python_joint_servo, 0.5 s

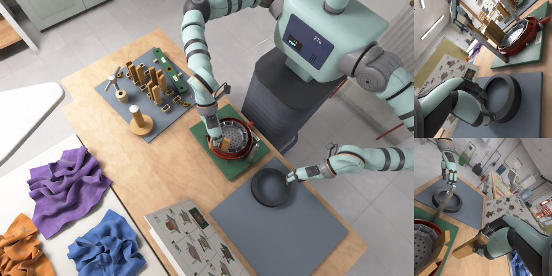R joints 95 34 -75 75 116 -62 10, 552 47 197, -1 0 -100, 41 91 -1, 7, tips 13 30 105, 21 49 106, 6 50 105. L joints -2 82 -5 130 72 -51 27, 401 325 92, 18 6 -98, -84 53 -12, 26, tips 12 -20 105, 20 -59 105, 5 -58 105. Torso joints 276. Base. Camera 800 266 952, -28 -28 -92, -77 64 4
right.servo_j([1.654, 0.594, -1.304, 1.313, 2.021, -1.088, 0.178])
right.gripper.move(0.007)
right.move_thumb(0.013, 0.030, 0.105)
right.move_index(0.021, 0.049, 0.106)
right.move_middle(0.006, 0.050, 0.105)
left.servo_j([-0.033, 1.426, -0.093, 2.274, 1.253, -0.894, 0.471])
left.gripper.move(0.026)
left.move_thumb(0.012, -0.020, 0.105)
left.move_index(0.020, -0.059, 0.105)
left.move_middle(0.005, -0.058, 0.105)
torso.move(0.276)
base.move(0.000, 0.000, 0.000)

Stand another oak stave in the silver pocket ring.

right.servo_j([1.762, 0.540, -1.451, 1.535, 1.711, -0.965, 0.730])
right.gripper.move(0.000)
right.move_thumb(0.014, 0.042, 0.100)
right.move_index(0.019, 0.044, 0.104)
right.move_middle(0.005, 0.045, 0.103)
left.servo_j([-0.028, 1.424, -0.096, 2.277, 1.251, -0.900, 0.477])
left.gripper.move(0.027)
left.move_thumb(0.013, -0.020, 0.105)
